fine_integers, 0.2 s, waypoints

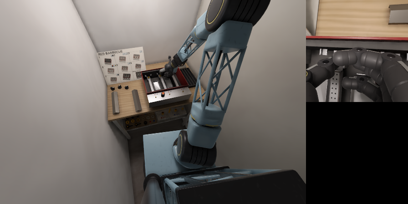R 774 -26 92, 43 24 -87, 14 -97 -20, 22, tips 0 -44 174, 30 -23 134, 0 1 172, -30 -16 151. Base. Camera 9 194 795, 53 -7 -84, -13 -99 0
77427,-2611,9165,-28341,-1270,-6740,2152,0,-4358,17405,3034,-2336,13429,0,124,17208,-3035,-1621,15135,0,0,0

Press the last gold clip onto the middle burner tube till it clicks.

77333,-2608,9550,-28492,-1396,-6736,1967,0,-4052,17511,3034,-2376,13425,0,160,17227,-3034,-1601,15156,14,0,0
